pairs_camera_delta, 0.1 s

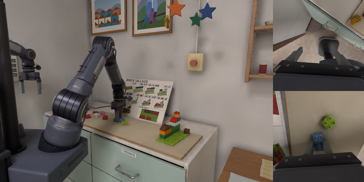R -115 181 1152, 0 99 17, -43 15 -89, 30. L -648 5 1077, -1 99 17, 98 4 -21, 110. Base. Camera 400, 0 -99 -17

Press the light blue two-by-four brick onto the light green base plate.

R: position x=+1 y=-4 z=-2 rotation rx=+0.0 ry=-0.3 rz=+0.0 grip=-30 | L: position x=+0 y=+0 z=+0 rotation rx=+0.1 ry=+0.0 rz=+0.0 | base forward=+0 left=+0 turn_left=+0.0
